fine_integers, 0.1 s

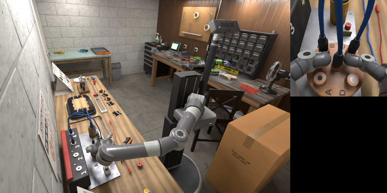R 37 -724 95, -83 -9 -55, -14 99 5, 19, tips 0 -24 157, 30 95 176, 0 18 158, -30 95 176. Base. Camera 789 -748 867, -79 36 -49, 38 92 5
3709,-72405,9462,1777,-21400,275,1937,0,-2426,15671,3034,9503,17631,0,1840,15816,-3034,9460,17620,0,0,0

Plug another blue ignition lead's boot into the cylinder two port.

5111,-72173,10039,1793,-21463,264,2174,0,-2377,15683,3034,11423,16547,0,2082,15928,-3034,11228,16686,-5,-3,-4
